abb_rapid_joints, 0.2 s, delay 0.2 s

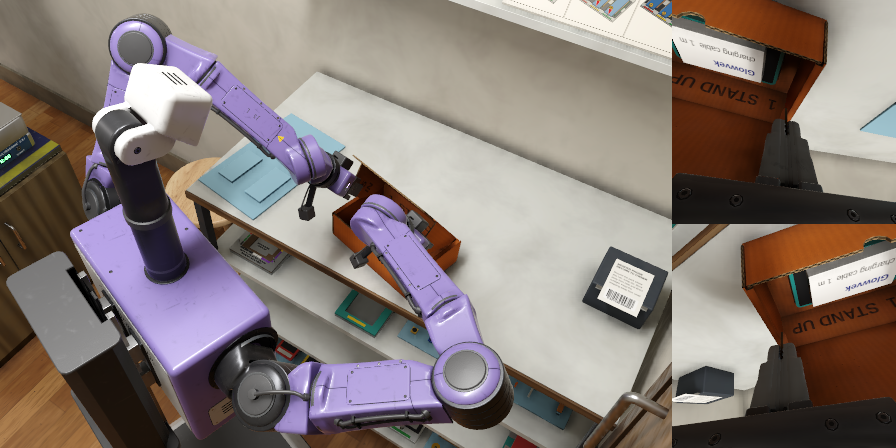R joints 123 48 69 128 -83 -86 113, 498 -129 135, 61 1 -79, 5 100 6, 2. L joints 155 14 42 123 -71 -51 116, 492 69 134, 61 2 -79, -12 99 -6, 2. Torso joints 664. Base. Camera -122 -623 1131, 40 49 -77, 77 -63 0
T_ROB_R: MoveAbsJ [122.9,48.1,68.7,128.3,-83.3,-85.7,112.6], vmax, fine, tool0;
T_ROB_R: g_MoveTo 2.2;
T_ROB_L: MoveAbsJ [154.8,13.7,42.2,123.0,-71.5,-51.4,116.2], vmax, fine, tool0;
T_ROB_L: g_MoveTo 2.2;
Set_torso [663.9];
Set_base [0.0,0.0,0.0];

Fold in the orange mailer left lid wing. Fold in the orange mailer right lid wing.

T_ROB_R: MoveAbsJ [122.4,49.2,67.5,131.8,-89.6,-85.2,115.7], vmax, fine, tool0;
T_ROB_R: g_MoveTo 3.0;
T_ROB_L: MoveAbsJ [156.2,11.3,41.0,126.2,-79.2,-49.5,124.0], vmax, fine, tool0;
T_ROB_L: g_MoveTo 3.0;
